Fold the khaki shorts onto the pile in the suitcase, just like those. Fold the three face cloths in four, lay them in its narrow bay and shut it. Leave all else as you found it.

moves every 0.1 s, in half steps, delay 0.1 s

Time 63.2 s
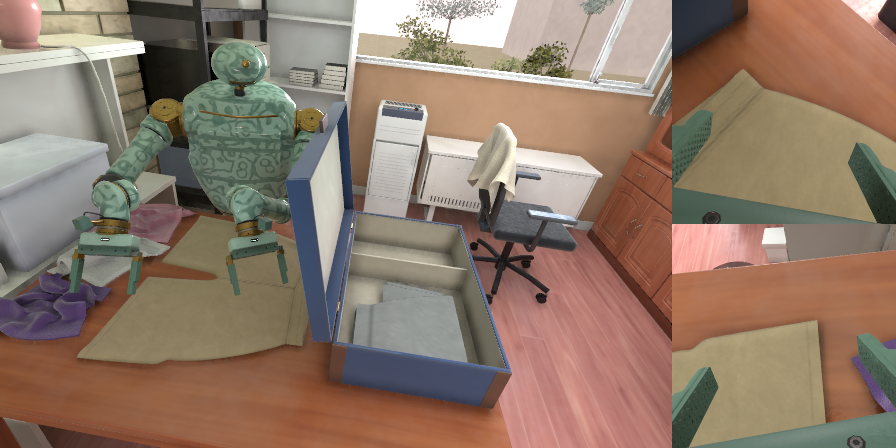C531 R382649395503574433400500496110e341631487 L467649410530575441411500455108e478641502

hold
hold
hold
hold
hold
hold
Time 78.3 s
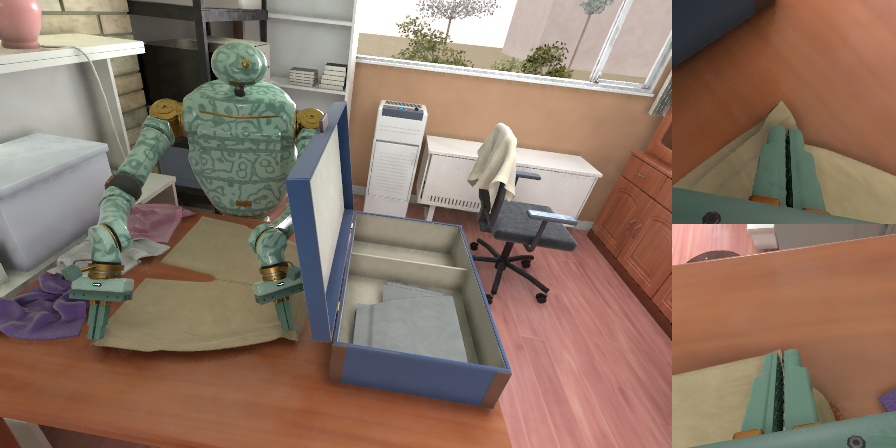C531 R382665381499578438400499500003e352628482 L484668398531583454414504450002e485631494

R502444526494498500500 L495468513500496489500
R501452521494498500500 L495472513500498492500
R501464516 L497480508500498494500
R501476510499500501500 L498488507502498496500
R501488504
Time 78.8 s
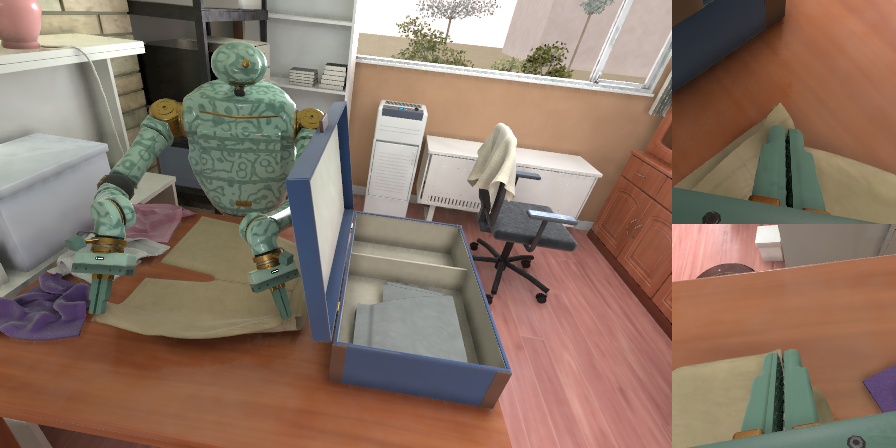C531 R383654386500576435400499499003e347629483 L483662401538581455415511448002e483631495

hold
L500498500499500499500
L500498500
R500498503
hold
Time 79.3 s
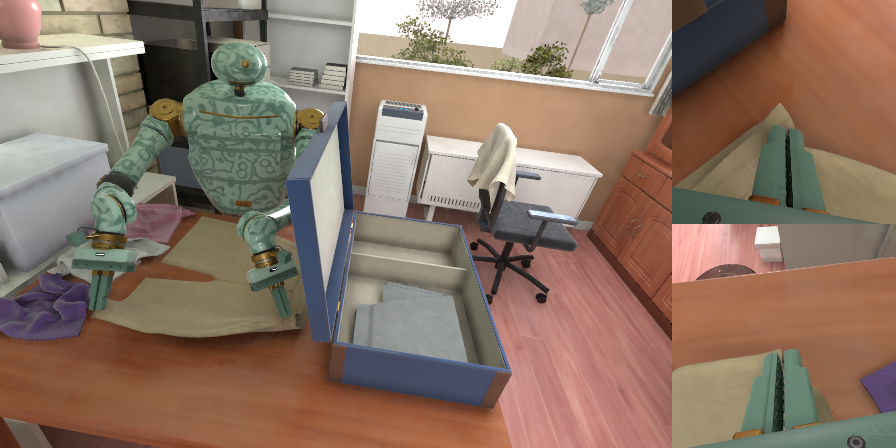C531 R383653387500576435400498499003e347629483 L483661401539580455415512448002e482631494

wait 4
L500500503
hold
hold
L501498501
hold
R500496503497500500500 L500496503
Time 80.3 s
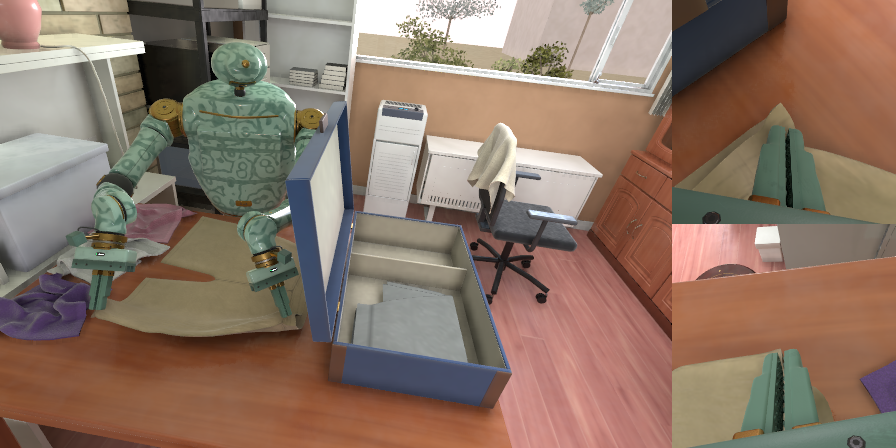C531 R383653387500576435400498499003e347629483 L483661401539580455415512448002e483631495

R500490508 L500494503
R501480518497498500500 L501490507500500497500
R502468528494498500500 L500484511499500496500
R503458538492498500500 L499478514497500494500
R504452543492498500500 L501476516497500494500
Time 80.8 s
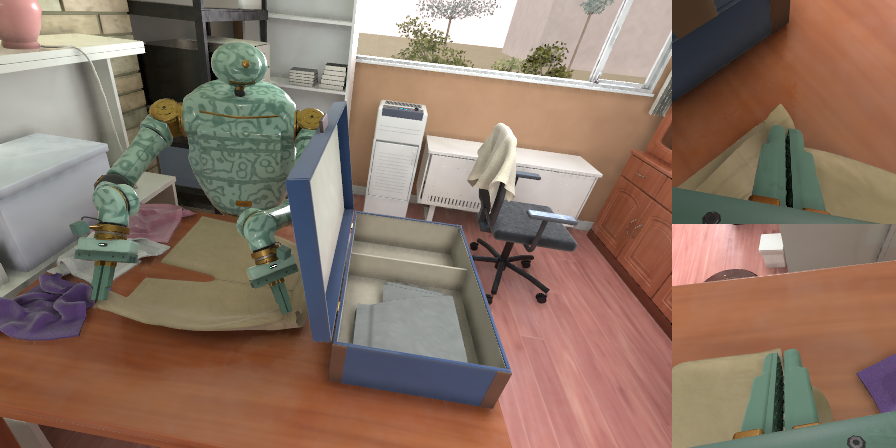C531 R383647392501572431400499498003e343631486 L483658403541579454416514448002e482633496

R504450543493498501500 L502476517497500494500
R504448543493498501500 L501474516496500493500
R503448544492498500500 L501474516496500493500
R504448545492498500500 L499474517497500494500
R504450543492500500500e493504507 L501476516497498494500
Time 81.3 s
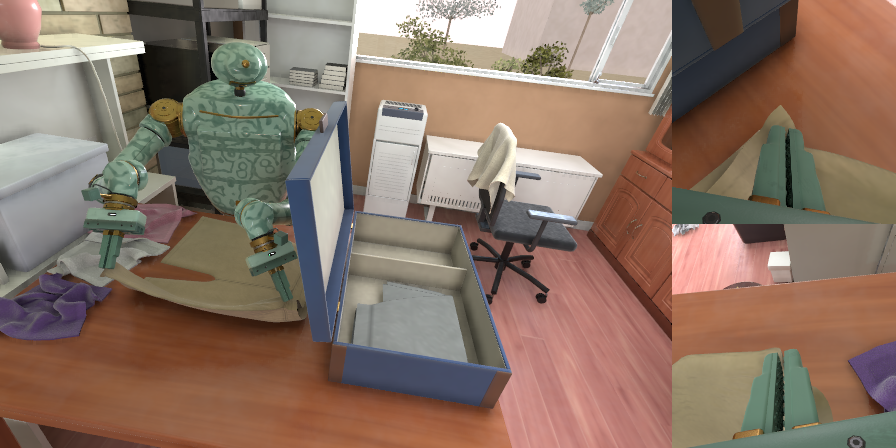C531 R384633403502567425400499496003e337631488 L483652407545575452416517448002e482636498

R504452540492500500500 L501478516497498494500
R505462531493498501500 L501482513497500494500
R502474520 L500486508
R500484511 L500492506499500499500
hold
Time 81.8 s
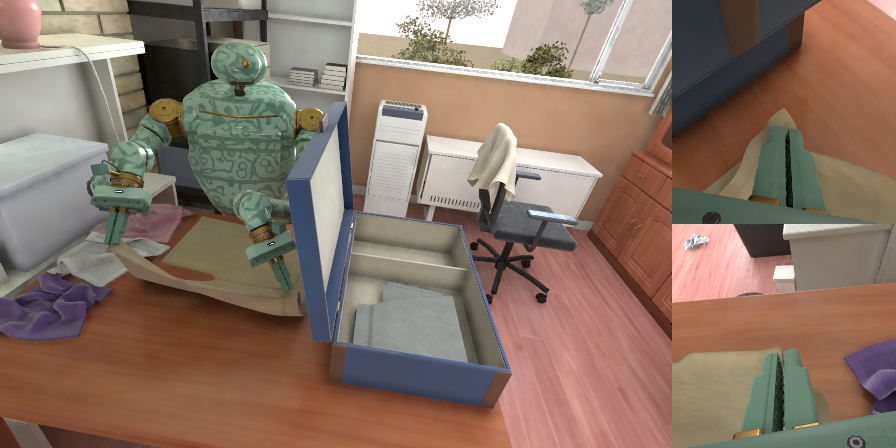C531 R385625410503563422400499496003e336631489 L483648410548573451417519447002e482638499

hold
L500498500
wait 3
B497502499
B489507495
R501496504497500500500 B478513491
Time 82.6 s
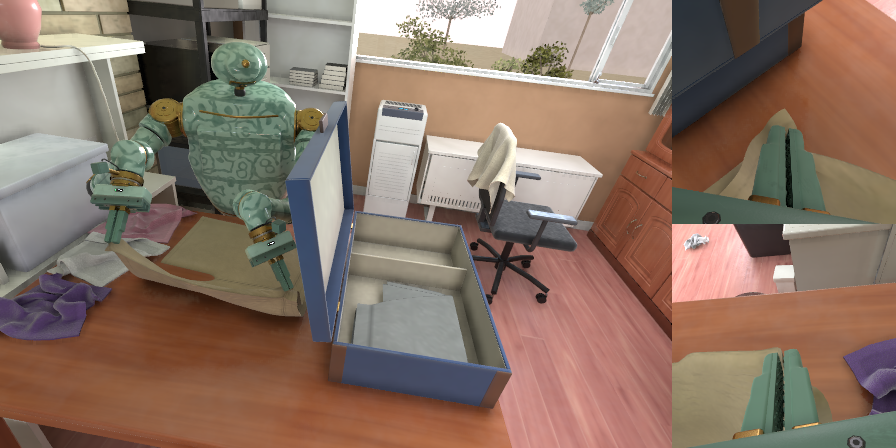C531 R384625410503563423400499496003e336631489 L483648410548573451417519447002e482638499

R503494509497500500500 B468519487
B459524483
B453529480
B448531479
B445534477
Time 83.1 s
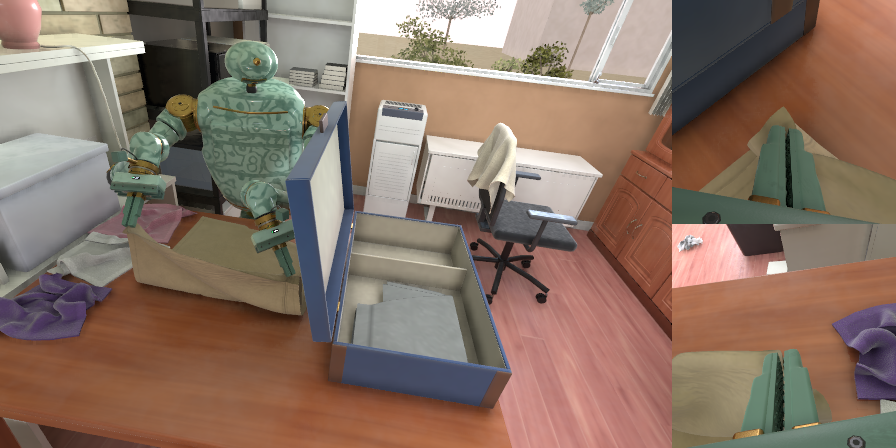C531 R385625434498563422400499502003e342632520 L483648428545573448414519452002e488638520

B444534477
B446533477
B450530479
B455528481
B461524484
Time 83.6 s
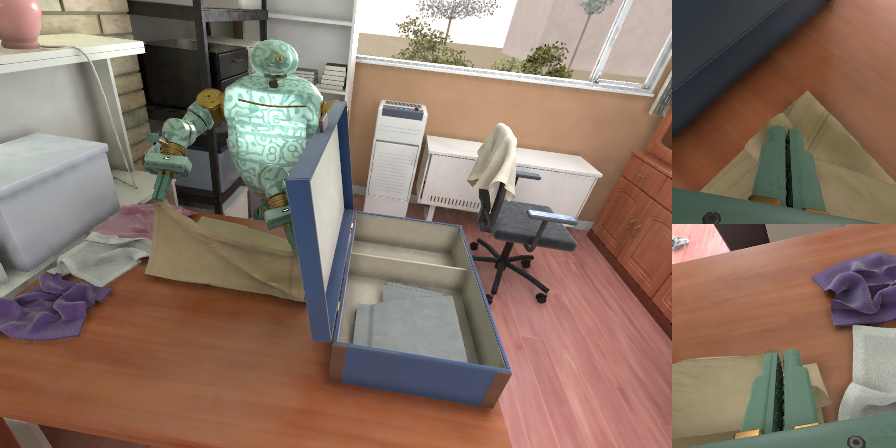C531 R388625468492562422400499510003e352632555 L485648453540572444410519460002e497638543

B469518487
B480512492
B491505497
R499502496
hold
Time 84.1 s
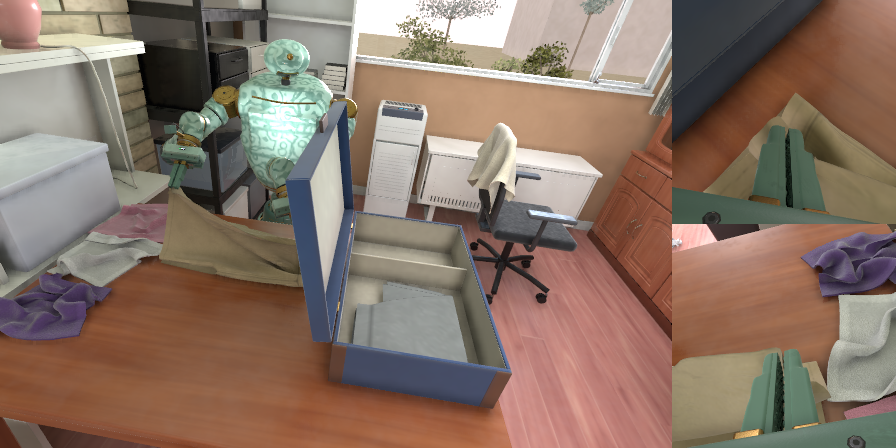C531 R390625481489562423401499513003e356632567 L487648463538573443409519463002e501638551

hold
hold
hold
hold
hold
hold
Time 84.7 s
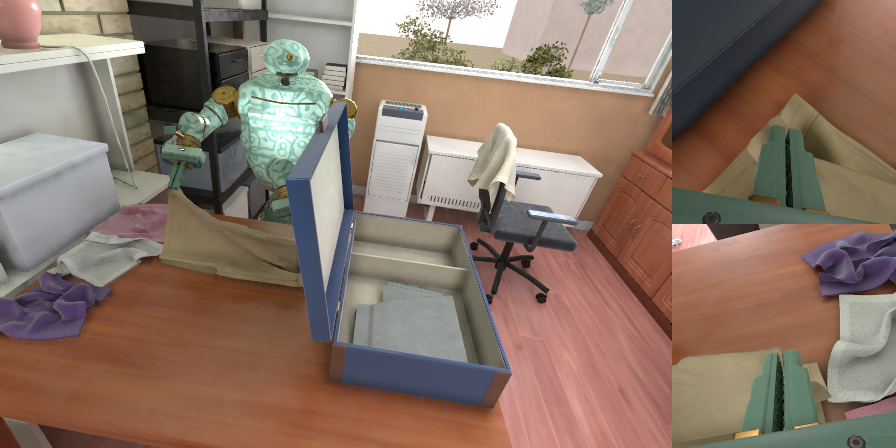C531 R390625481489562423401499513003e356631567 L487648463539573443409519462002e501638551

hold
R501502507 L500500503
R502508514497502500500 L503502506497502500500
R503518524 L504506510492504500500
R506528533496504501500 L504510513489504500500
R506534538494504503500 L505512514489504500500
R507538543493504501500 L504514516487504501500
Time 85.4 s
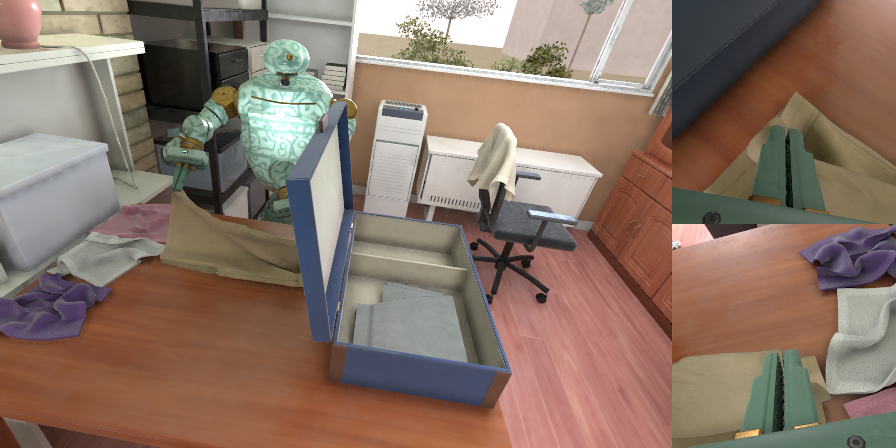C531 R391629486488560421401499515003e354636572 L488650465537569438408516464002e505643555

R507538546494504500500 L505516517487506501500
R508536544494504500500 L505514517487506501500
R507538543494506500500 L506514516487506498500
R507538543494506500500 L504514516489506500500
R507540540496504501500 L502516514490506501500
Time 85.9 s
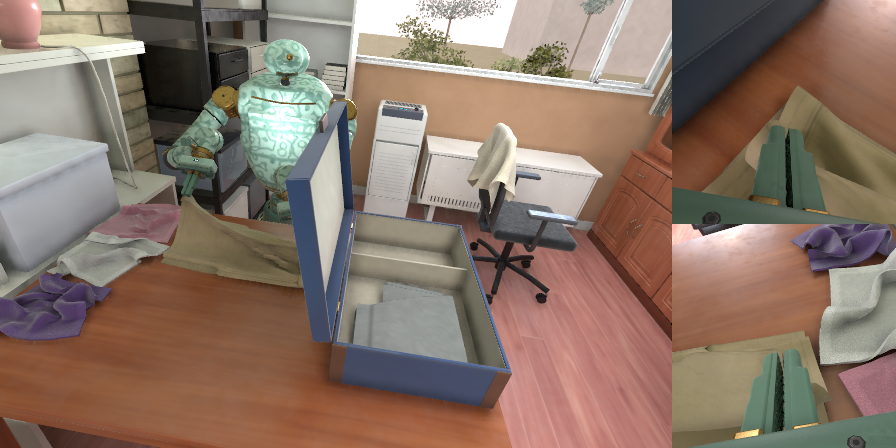C531 R393640498485556418402500519003e351644583 L489654469534561429407512466002e513651561

R506538538496504501500 L504514513490506501500
R506538536 L504514513492506500500
R506538533499504501500 L504514513493506501500
R505538531499504501500 L504516513494506503500
R505540531499504501500 L502516511494508503500
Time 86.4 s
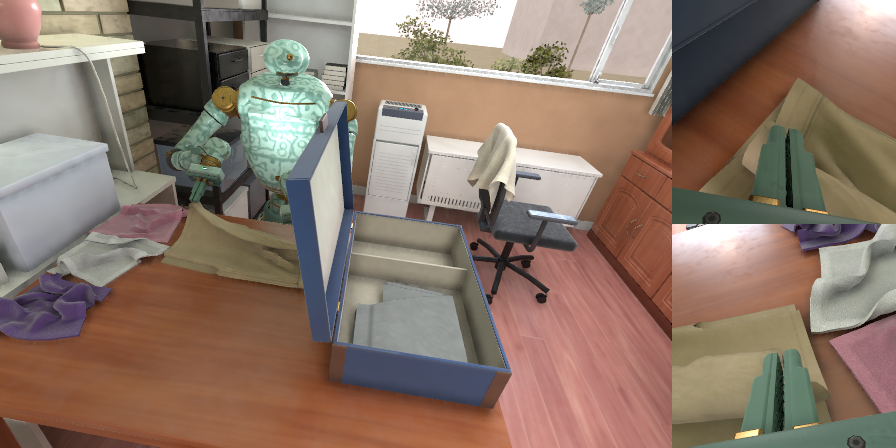C531 R394650507482553417402500522003e349649592 L490658472529556422405509470002e520655566

R506540533499504501500 L504516513496508501500
R507538531 L502514511496508501500
R506540530499504499500 L502516511496506501500
R505540531497504500500 L502514511493506501500
R503536530499504501500 L502514511496506501500
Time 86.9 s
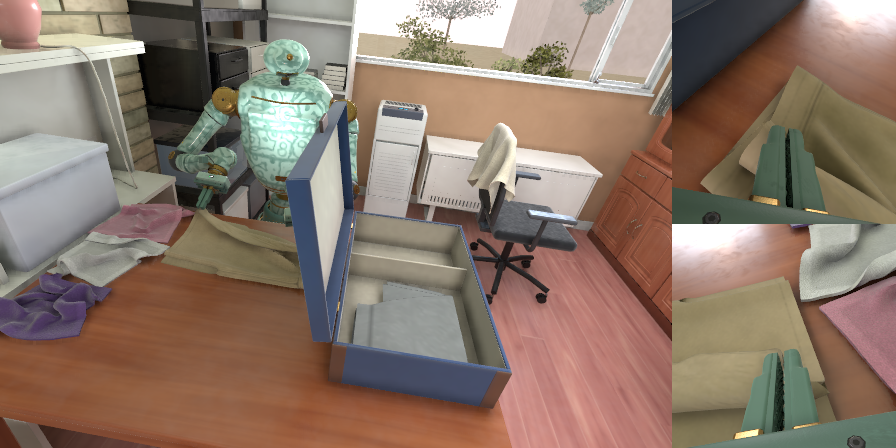C531 R395661515479551417403500525003e348652600 L490662475524552418403506476002e526657570

R503532527 L502514511496506501500
R504522519500504500500 L501508507496506501500
R502514511 L501504504
R501506507
L501500501
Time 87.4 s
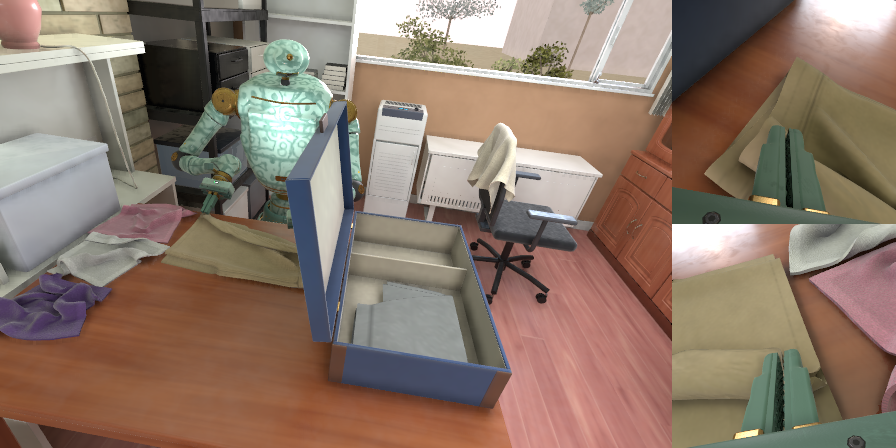C531 R396667520477551417404500527003e349654604 L491665477520550416402505480002e530658573

hold
R500498500
hold
hold
R500498500497500500500 L499496501497502500500
R500494500494500503500 L499494501494504500500
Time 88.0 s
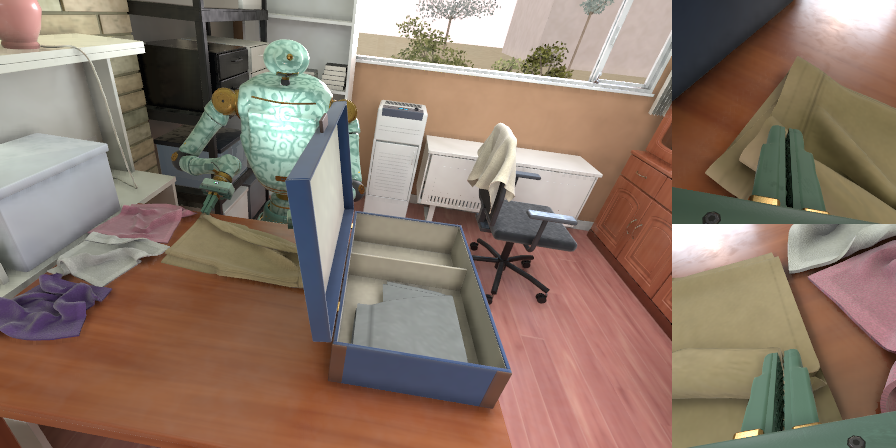C531 R396667520477550417404500527003e349653604 L491665477519549415402505480002e531658573

R500490500490500504500 L500494503489506500500
R500486500484500504500 L500490503484506501500
R500484500480500505500 L500488503480508502500
R500482500479500506500 L500486503479510501500
R500482500477500508500 L500486506476512501500
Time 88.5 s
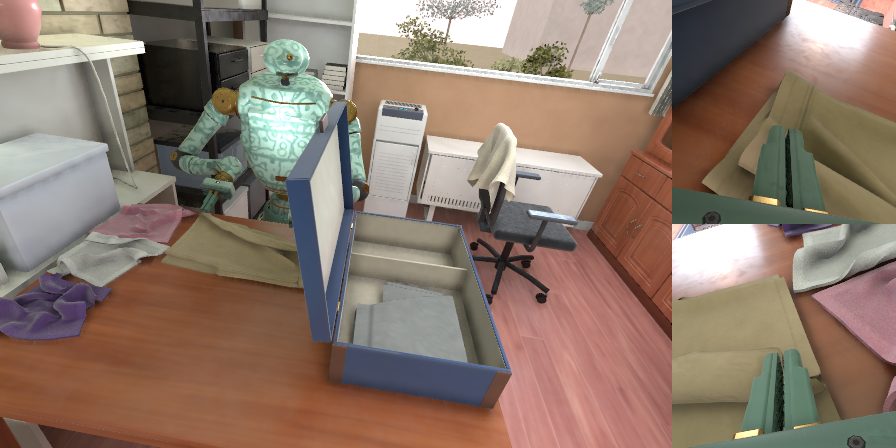C531 R396664520475537410404500526003e347653605 L491662477514536408401502486002e537658575

R499482499477500508500 L500484506476512501500
R497482500479500506500 L501486504479510501500
R499484501481502504500 L500488503482508501500
R500488500489502502500 L500492503486506499500
R501492501491500503500 L500494503492504500500
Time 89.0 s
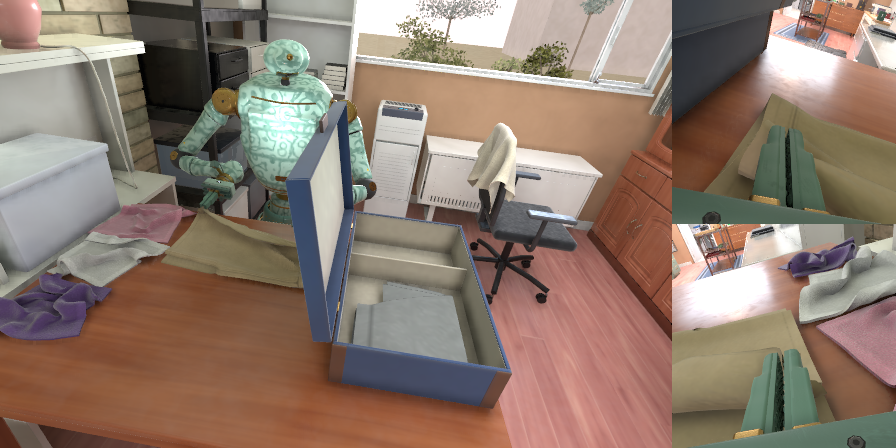C531 R396660520474520406404500527003e346652606 L491659478507520402400500493002e543657578

hold
hold
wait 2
R500500503 L500500503
R500504506499500501500 L501502507497500500500
R501510513496500501500 L501506513494502500500
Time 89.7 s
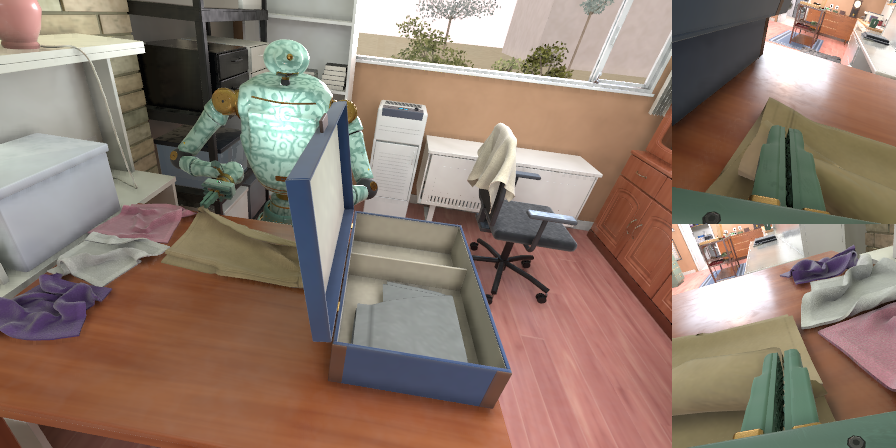C531 R396660520474517405403500526003e346652607 L491659478506517402400500494002e545657579

R502516520493502501500 L502510517494504500500
R502516523493502501500 L503512521494504500500
R502514520494500503500 L502512520494504500500
R501512516496500501500 L501508516
R501508510496500501500 L501506510
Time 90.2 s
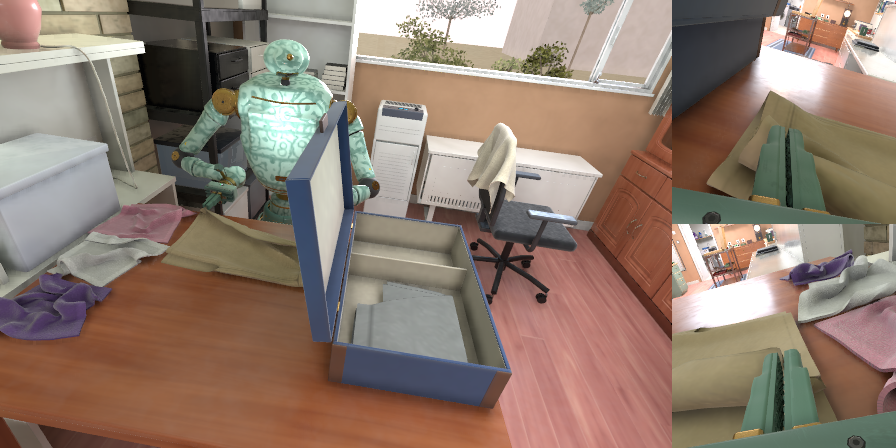C531 R397664525474512404403500526003e346653610 L491662483503512401400500497002e547658583

hold
hold
hold
hold
R500498503500500500510 L500498503500500500510
R498496504500500500530 L498496504500500500532
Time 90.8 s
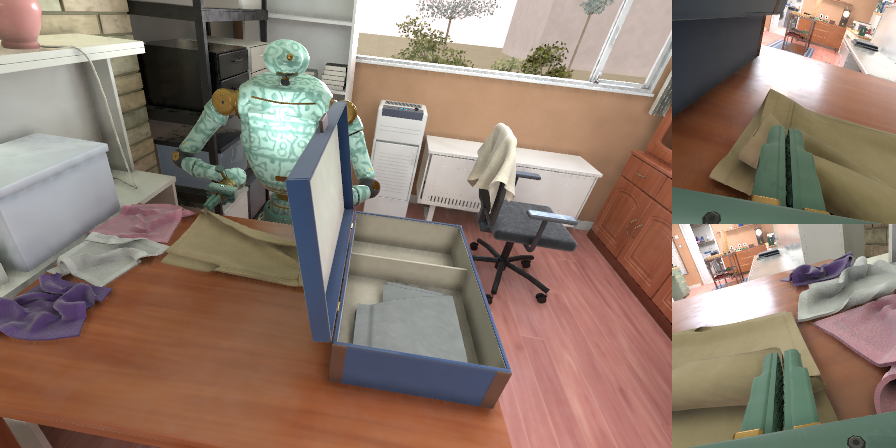C531 R397664525474510404403500526003e346653611 L492663483503512401400500497003e548658584

R500492506 L498492507
R501488507503500500503 L495488510501500501503
R504478507504500499500 L494480514506500500500
R505470509507500499504 L491472517507500499504
R505464509509500497500 L491470517510500499500
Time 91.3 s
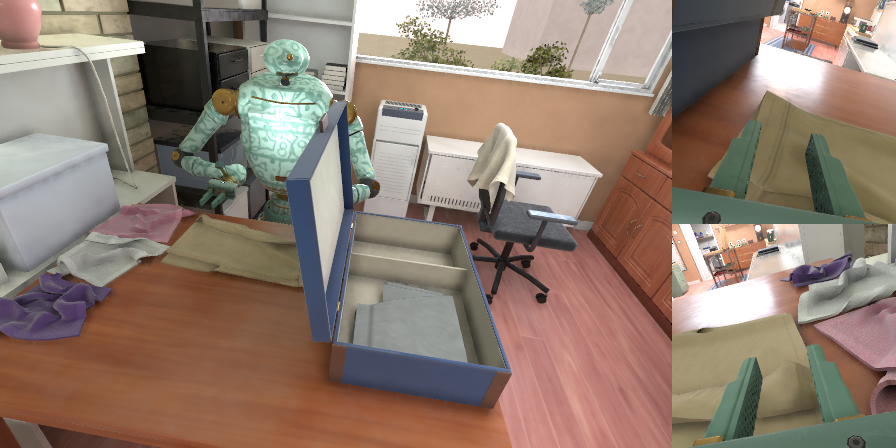C531 R397660527474514404403499526041e346653611 L490659486503515401400500497041e547658584

R505464509509500497500 L491468517510500499500
R504466507507500496500 L491470517508500500500
R504470507506500497503 L492474515507500502503
R504478504504500499500 L495482510506500500500
R501486501 L497490506
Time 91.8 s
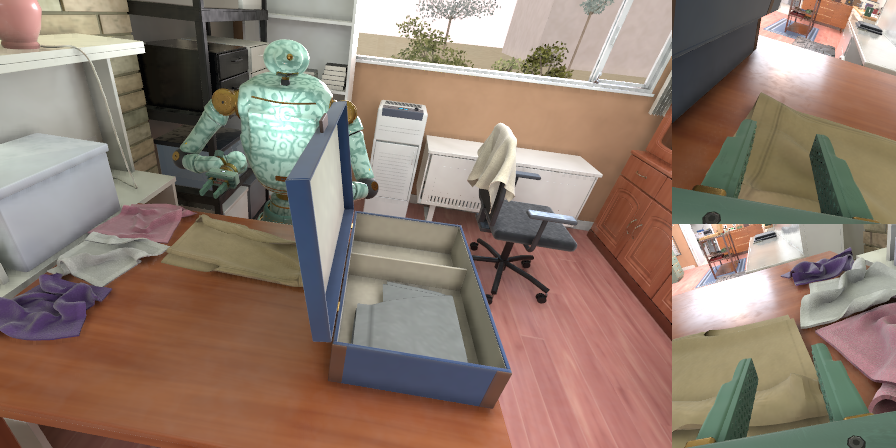C531 R398652529475520405403500526044e347654610 L488652490502523403400500498044e546658583

R500494500 L499494501503500500500
hold
L500498500500500500500
hold
hold
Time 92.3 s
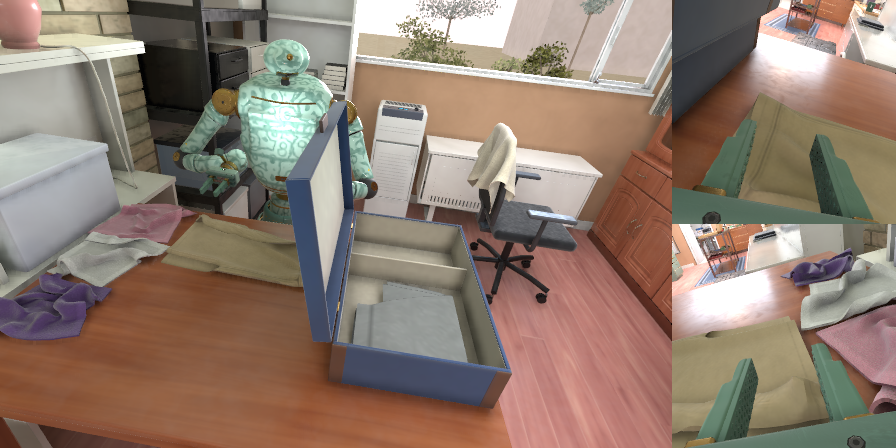C531 R398651529474521406403500526044e348654610 L488651490502524403400500498044e545658583

R500498500
R501488501e510498510 L500488503e501488501
R501470501e519490523 L500470503e498472504
R500452503e523478531 L500452503497500500500e496458507
R500444503e524474529 L500444503e496454507
R500448503e523472525 L501446501e494454505
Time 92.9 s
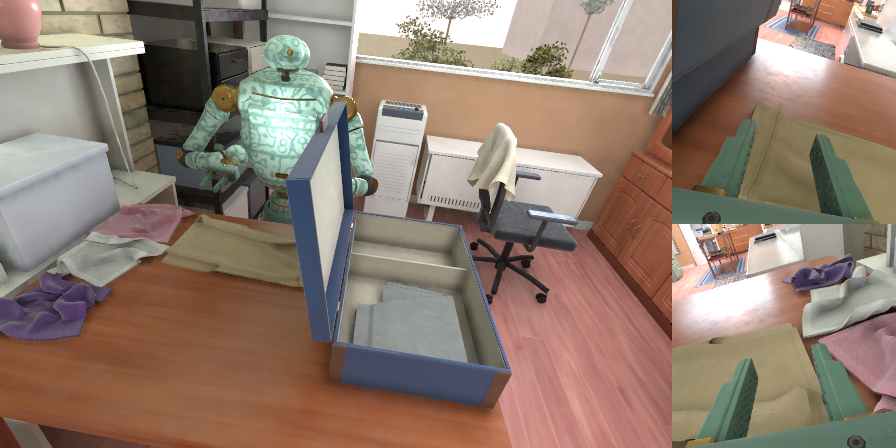C531 R398644529474521406404500526044e352651615 L488644490502523403400500498044e545651583

R500456500e519470521 L501456499e497456506
R500460500e516468518 L500462500e497456506
R500462500e518468519 L500462500e497456506
R500468500e518468522 L500468500e497456508
Re515478522 L500486500503500500500e497470508
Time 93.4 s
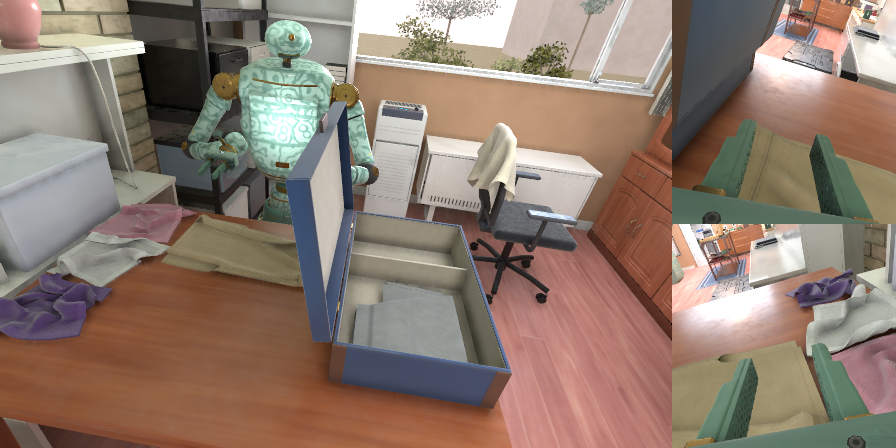C531 R398634529474521406404500526044e356644620 L488633490502523403400500498044e544641585

Le498488504
L500504500
hold
hold
R502498496504500499500
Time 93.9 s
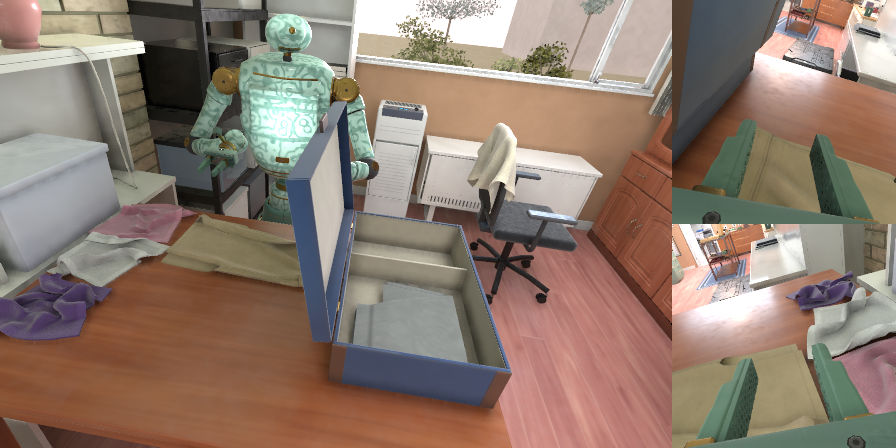C531 R398632529474521406403500526044e357641623 L488632490502524403400500498044e544638586

R500502489509500497500 L500500500504498502495
R501508477516498496500 L499506499510498502500
R498512469523496495500 L497510500514496501490
R500514462529494493500 L494512500517496501500
R500514459530494491503 L494512500518496502496
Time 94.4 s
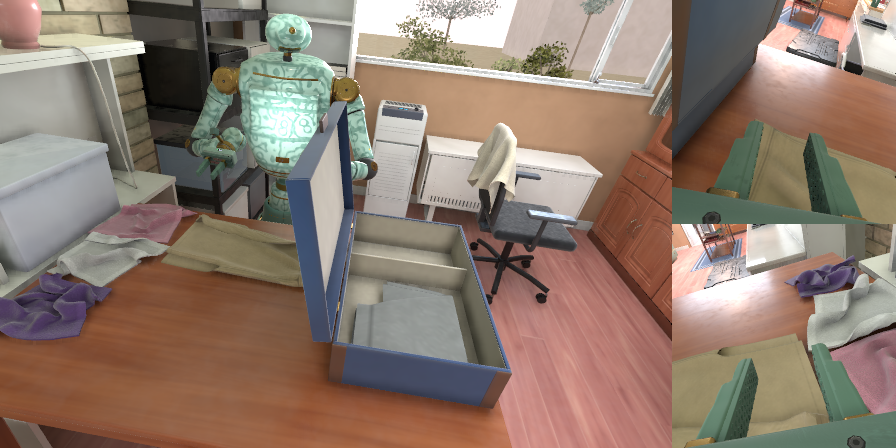C531 R398634523477535409403499525044e361642616 L487634490504532405400499496034e540638584

R502516458530494491500 L496512498520496501500
R500514459531494493500 L496514498520496501495
R499514460531494493500 L496514501520496501500
R501514460533494491500 L496514501518496502495
R501514460532494490500 L496512501518496502500
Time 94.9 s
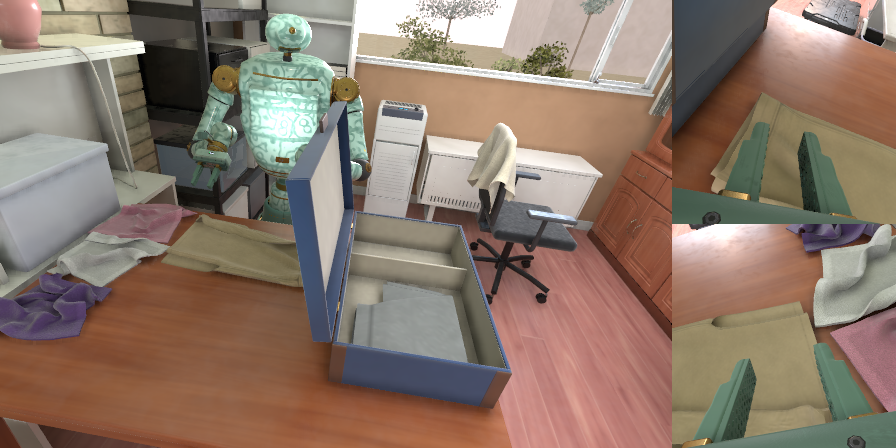C531 R398639512485561422402500519047e368641601 L486638490506548413400499492019e533639582

R501512460530494491500 L497512500520496501495
R500512462531496493500e536482442 L494514500520496501500
R500512462531496493500e538478441 L494512500518494502495
R500514462533494491500e532472440 L496514501520494501500
R499512460532494490503e528466439 L496514501520496501500
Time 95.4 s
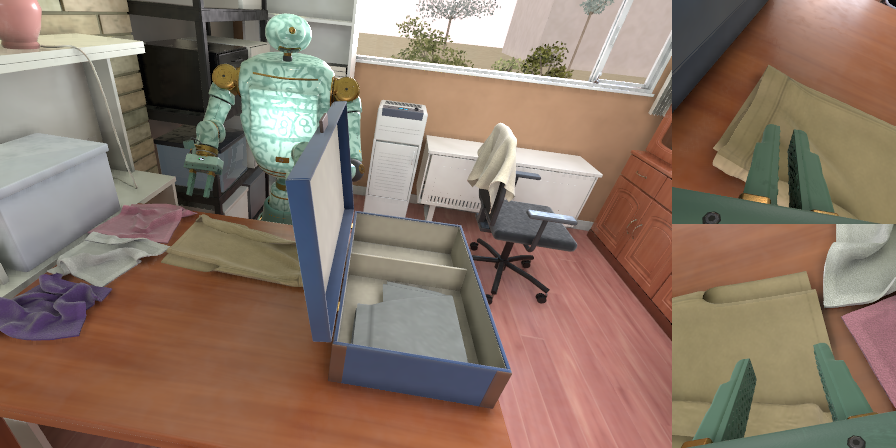C531 R399642502492580440401502515047e375637589 L484641490508561422401499489009e527639580

R500510462530494491500 L496512501518496502500
R501510463529496493500 L496512501518496502491
R500510465529496493500 L496510501518496502500
R498508469526496492500 L499510501517496501500
R499504479517496495500 L499506501511496500500
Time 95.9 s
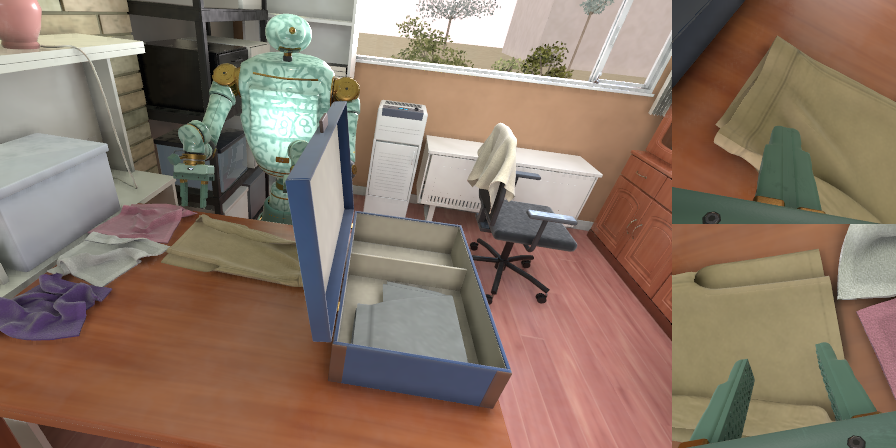C531 R399646491502595468401506511050e383624571 L483645490509575435401499485000e518638576

R500502489511498498500 L499504501507498502500
hold
hold
hold
B501496502
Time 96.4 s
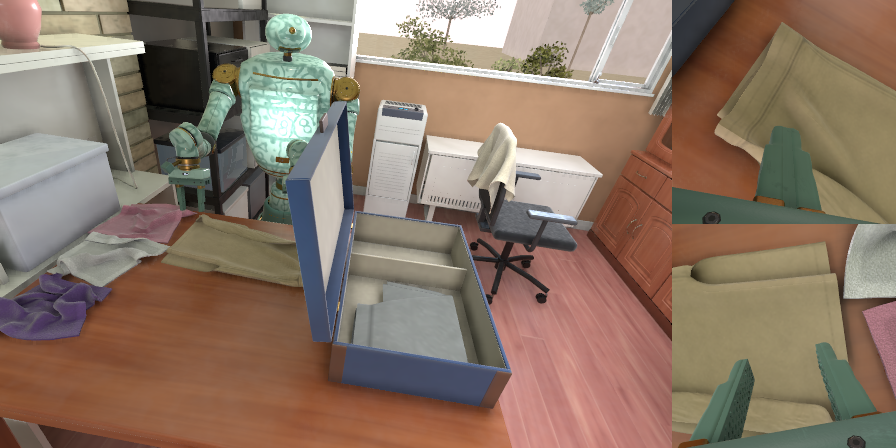C531 R399647489504597475401507510050e384621568 L483646490510579439401499484000e516637576

B505486506
B511471512
B516458517
B519449520
B519447520
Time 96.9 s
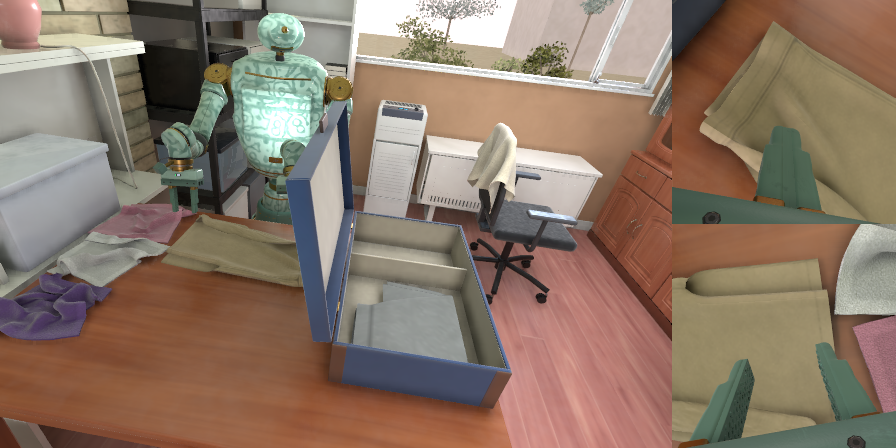C531 R392647483505597475400507507050e371621560 L475646487512578439402499480000e503637574

B518451520
B514461516
B510473511
R504496502 L503498503500500500500
hold
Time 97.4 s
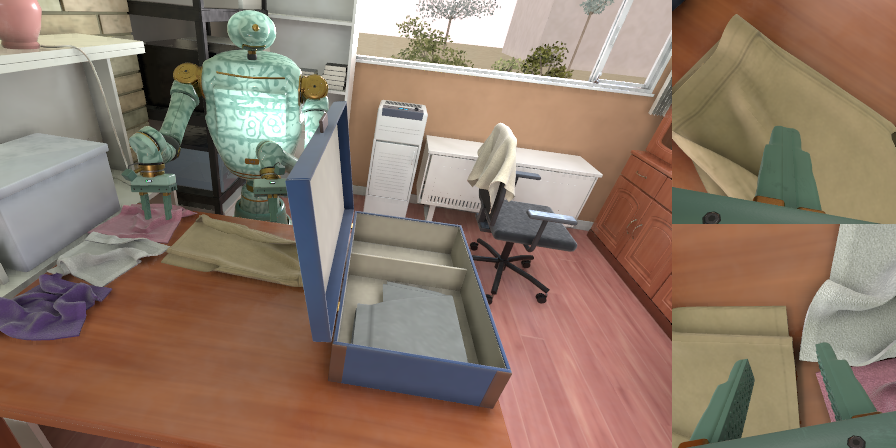C531 R379647473507597476400507501050e357621550 L462646482516578440403500474000e488637571

hold
hold
hold
hold
hold
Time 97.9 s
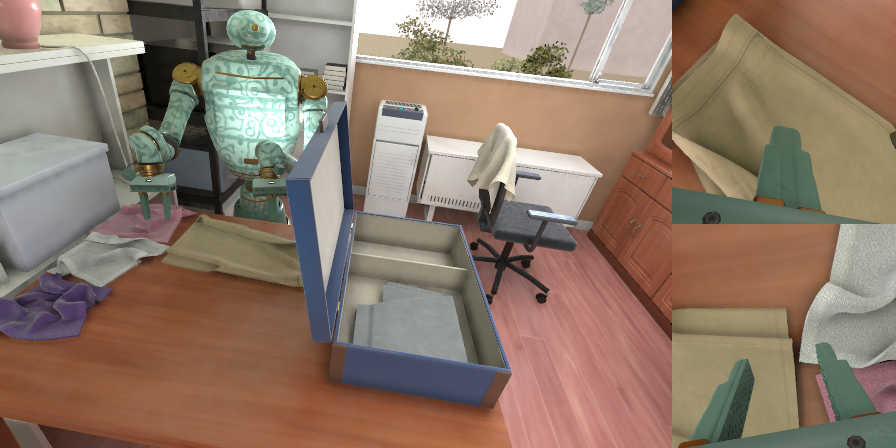C531 R380647473507597476400507501050e357621551 L462646482516579440403500474000e488637571

hold
hold
hold
Le529488487
L499500501e558474474
Le569464469
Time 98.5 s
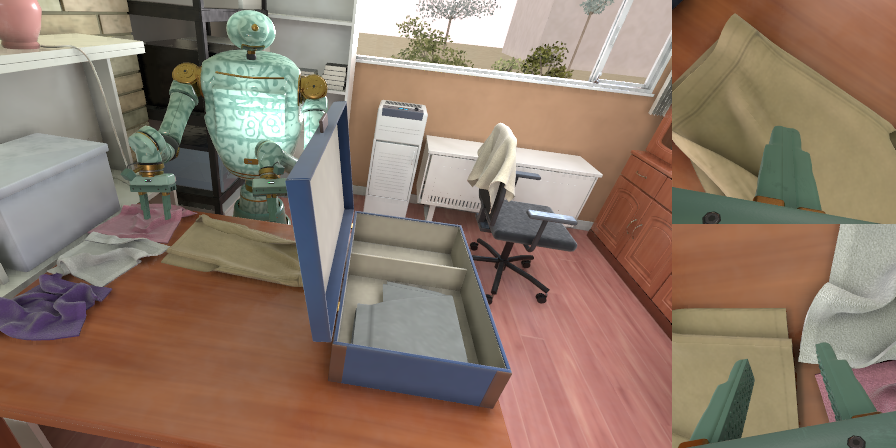C531 R380647473507597475400507501050e357621551 L462646482516578440403500474000e490637570

L500500503501500501500e568456467
L500500503e565448464
L500500503e558444465
Le549444468
L501500501
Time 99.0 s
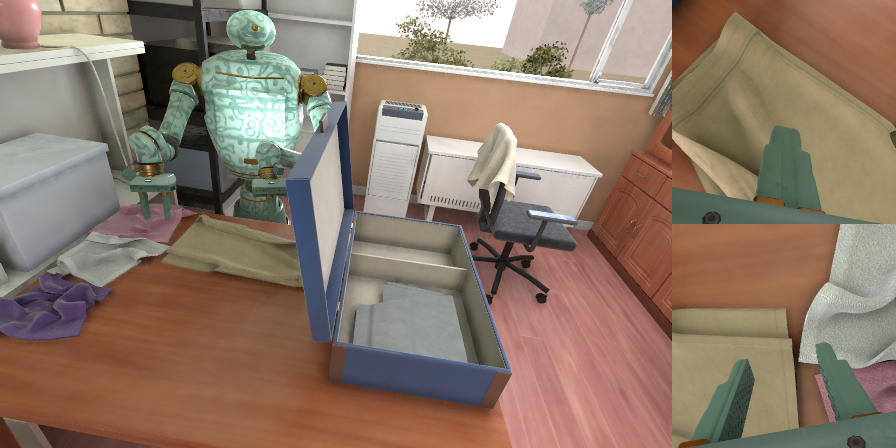C531 R380647473507597475400507501050e357621551 L463646482516578439403500474000e509622560

hold
hold
hold
L508504500503500500500
L520512498503498500500
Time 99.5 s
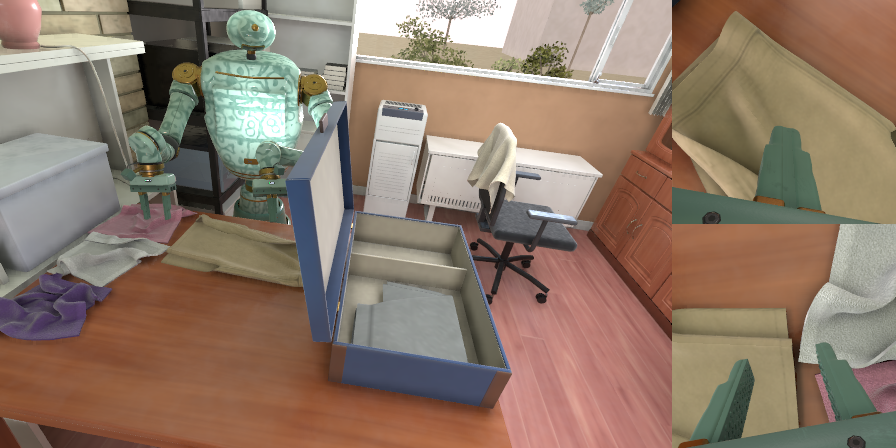C531 R380647473507597475400507501050e357621551 L463646482516579440403500474000e511621559

L538524494503494500500
L557536491503490500500
L570542490503488500500
L574546489503486500500
L567548490504488502500
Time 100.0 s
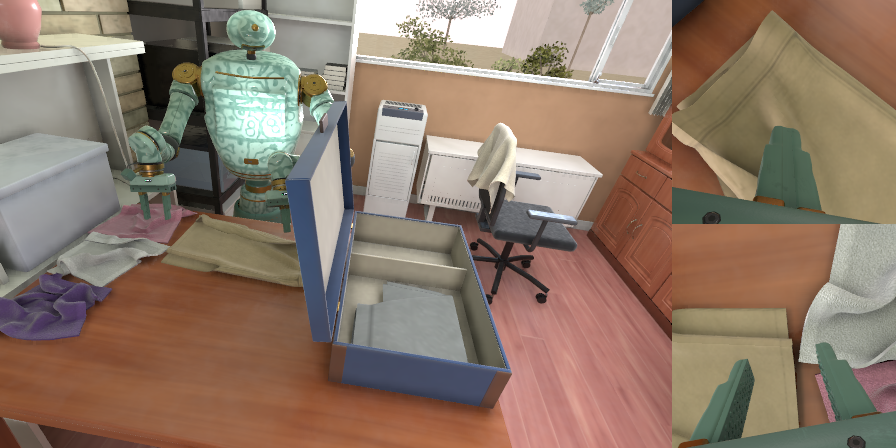C531 R380647473507597475400507501050e357621551 L476655480520580444406500467000e516621562

L553548495504492502500
L534546498
L517544503500498500500
L503538509501500501500
L492530512503504500500
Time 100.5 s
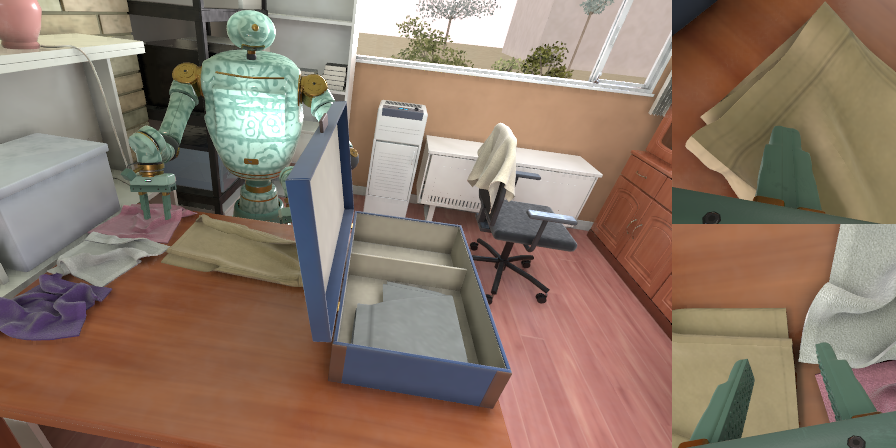C531 R380647473507597475400507501050e357621551 L486668480522582447408500462000e520622566

L484518518500508500500
L477508522500510500500
L472504526500512500500
L469502526500512500500
L469502526500512500500
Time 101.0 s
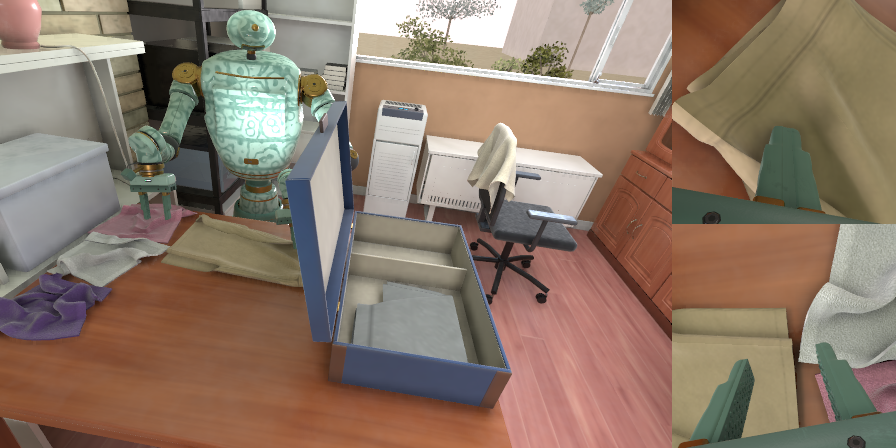C531 R380647473507597476400507501050e357621551 L480672485518582446405501470000e520624569

L468500524500512500500
L467500523500512500500
L465500521500512500500
L462500521501512501500
L462500521501512501500
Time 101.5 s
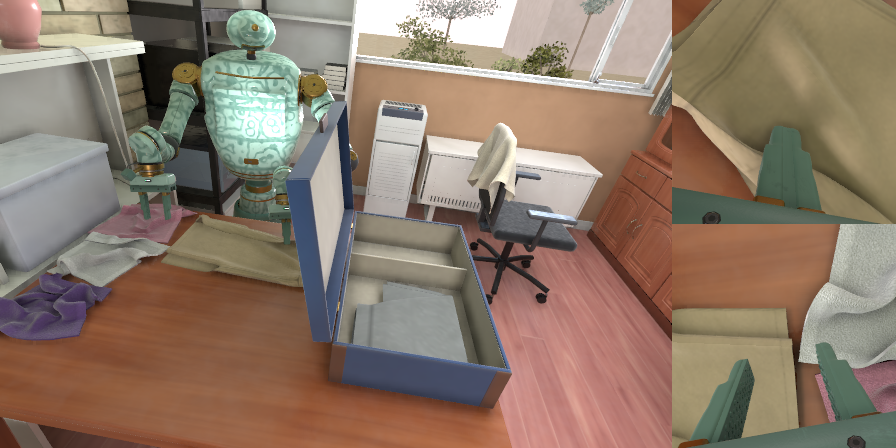C531 R380647473507597476400507501050e357621551 L471672491511582444402500481000e520626570

L461500520500510500500
L460500521500510500500
L458498520500510500500
L458500520500508500500
L457500518500506500500
